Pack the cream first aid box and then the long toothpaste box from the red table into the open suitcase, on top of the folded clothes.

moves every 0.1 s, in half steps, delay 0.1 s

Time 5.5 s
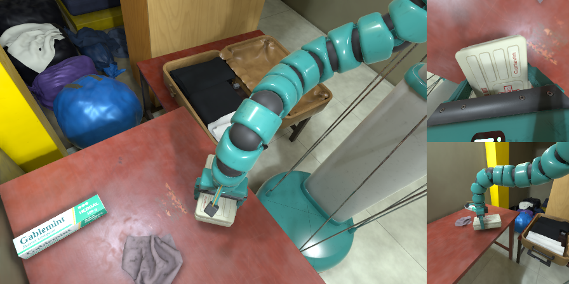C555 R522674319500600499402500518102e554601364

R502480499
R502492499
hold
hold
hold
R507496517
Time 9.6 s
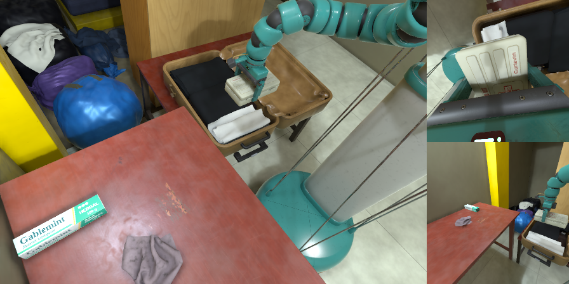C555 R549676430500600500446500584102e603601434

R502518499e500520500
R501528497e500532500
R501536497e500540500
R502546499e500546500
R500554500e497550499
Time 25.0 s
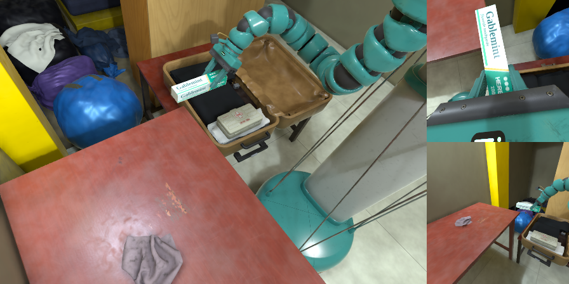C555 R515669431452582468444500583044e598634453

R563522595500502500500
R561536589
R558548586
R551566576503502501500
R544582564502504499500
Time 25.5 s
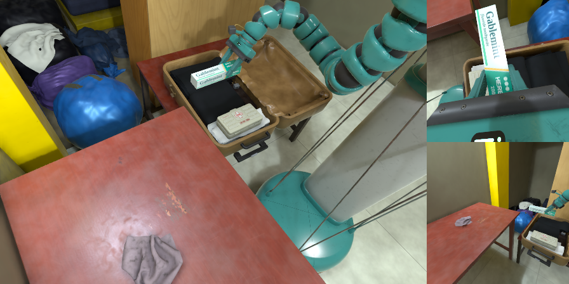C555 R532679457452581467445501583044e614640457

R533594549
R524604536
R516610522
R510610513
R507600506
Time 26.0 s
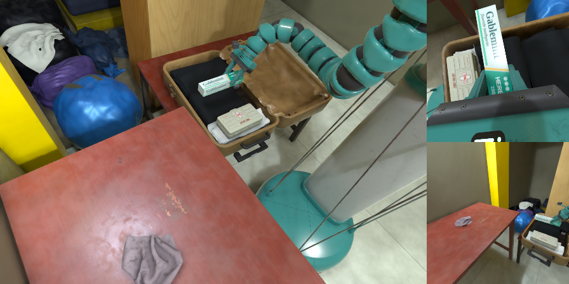C555 R538703467452581468446501584044e614650454

R503584501
R504562498
R502544499
R503532501
R500524500
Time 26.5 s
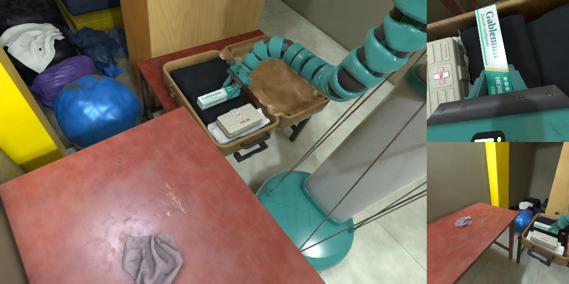C555 R539723467452582468446501584044e610659451

R499514498
R501506497
hold
hold
hold
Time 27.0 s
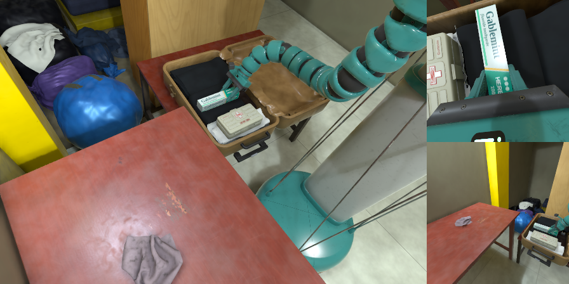C555 R539726467451582469446500584044e609661450

R500502500502500499528
hold
hold
hold
hold
hold
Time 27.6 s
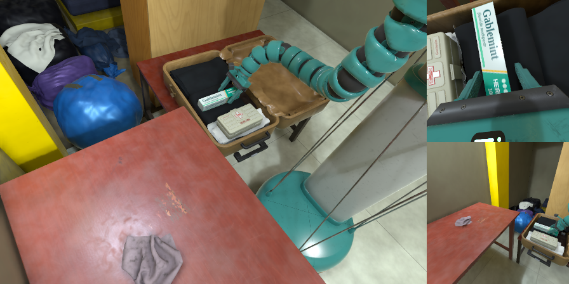C555 R539727467452582469446500584072e609661450

R501494497
R501482497
R500466500
R500452500
R499440498
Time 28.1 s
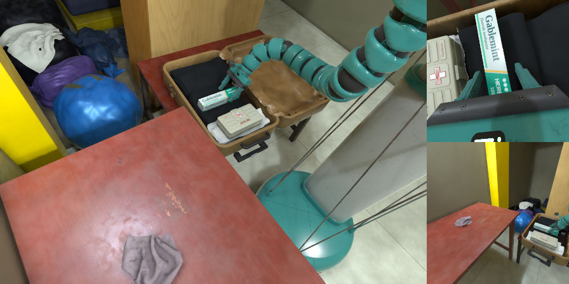C555 R539721467452582469446500584072e611658451

R502426499e518460516
R499416498
R500420500
R500430500
R500448500
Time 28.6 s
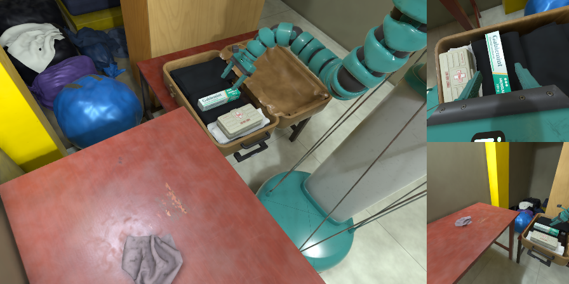C555 R539701467452582470446499584072e615648455

R500466500
R498482501
hold
hold
R501498497
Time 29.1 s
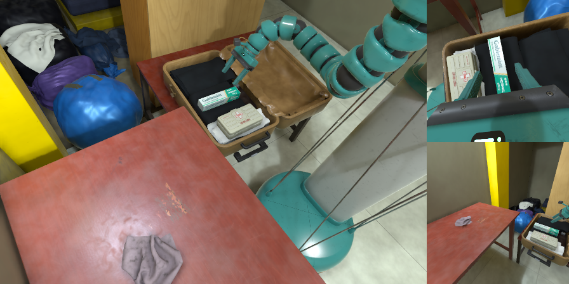C555 R539697467452582469446500584072e616646456

hold
hold
hold
hold
hold
hold
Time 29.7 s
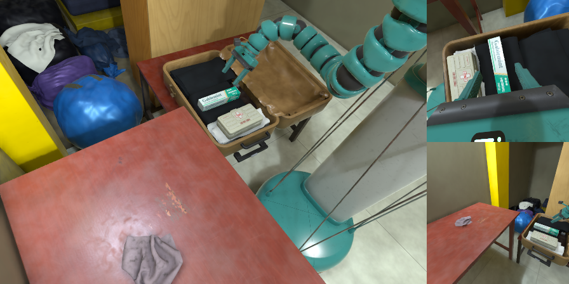C555 R539697467452582469446500584072e616646456

hold
hold
hold
hold
hold
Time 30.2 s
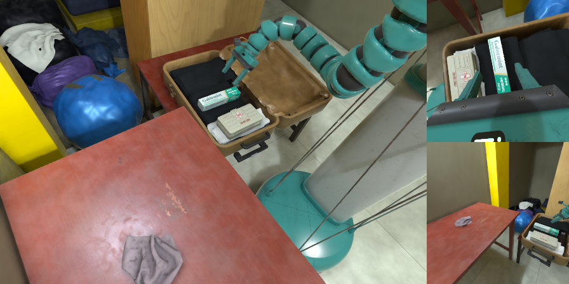C555 R539697467452582469446500584072e616646456

done
